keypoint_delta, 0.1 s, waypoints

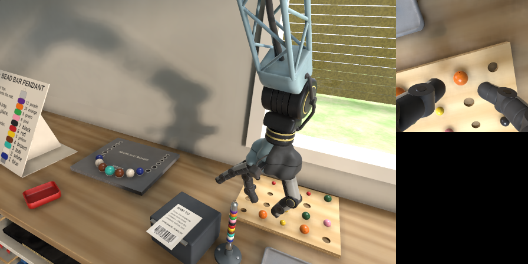R 182 418 463, -1 100 0, -71 -1 71, 39, tips 0 -32 176, 30 124 157, 0 30 178, -30 125 156. Camera 480, 2 44 90, 100 -3 0

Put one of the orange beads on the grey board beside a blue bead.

R500522499492500509508500493t500506500i500499501m500494500r500500500
